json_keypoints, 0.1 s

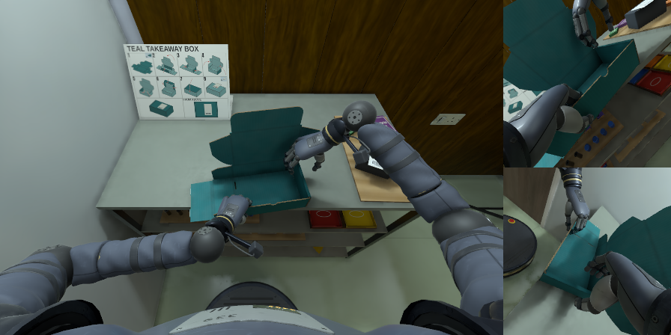R 497 -163 914, 4 -5 -100, -4 100 -5, 58, tips 14 10 124, 21 84 126, 4 84 125, -13 84 122, -27 87 109. L 384 20 828, 23 -16 -96, -92 29 -27, 0, tips 16 -43 123, 21 -61 124, 4 -53 125, -12 -54 122, -28 -56 109. Base. Head 0 54. Camera 123 0 1438, 59 0 -81, 0 -100 0
{"right": {"points": [492.3, -156.5, 1033.9, 499.2, -201.7, 916.2, 495.7, -123.5, 912.1], "thumb": [14.5, 10.3, 124.5], "index": [20.9, 83.6, 125.8], "middle": [3.9, 83.8, 125.2], "ring": [-12.6, 83.5, 121.5], "little": [-27.1, 86.7, 108.9]}, "left": {"points": [355.8, 38.6, 943.2, 374.8, 22.6, 825.4, 393.2, 16.9, 830.8], "thumb": [15.6, -42.9, 123.3], "index": [21.4, -61.5, 124.0], "middle": [4.2, -52.9, 124.9], "ring": [-12.5, -54.0, 121.6], "little": [-27.5, -56.1, 108.7]}, "base": [0.0, 0.0, 0.000], "head": [0.000, 0.943]}

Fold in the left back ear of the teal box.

{"right": {"points": [487.8, -117.5, 1029.6, 501.8, -158.8, 910.9, 494.9, -79.3, 909.2], "thumb": [14.6, 9.2, 124.4], "index": [20.9, 84.3, 125.8], "middle": [3.9, 84.5, 125.1], "ring": [-12.6, 85.2, 121.6], "little": [-27.0, 87.1, 108.7]}, "left": {"points": [356.2, 38.3, 942.3, 375.0, 22.4, 824.4, 393.6, 16.6, 829.9], "thumb": [13.6, -47.9, 121.1], "index": [21.4, -58.2, 123.1], "middle": [4.2, -49.7, 123.7], "ring": [-12.5, -54.3, 121.6], "little": [-27.5, -56.0, 108.7]}}
